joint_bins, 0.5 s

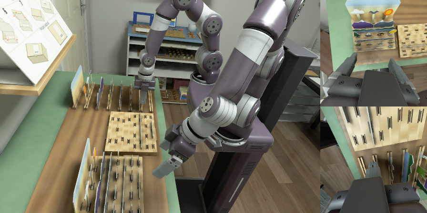R joints -7 16 29 120 -1 15 -83, 343 -156 76, 0 0 -100, 100 2 0, 1. L joints 47 -12 24 135 54 29 -108, 302 317 205, 44 -11 -89, -24 -97 0, 94. Torso joints 708. Base. Camera 399 721 675, -13 -80 -58, -99 7 13

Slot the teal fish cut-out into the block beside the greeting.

75 120 133 139 129 121 180 0 127 128 128 128 128 128 129 255 128 128 128 128
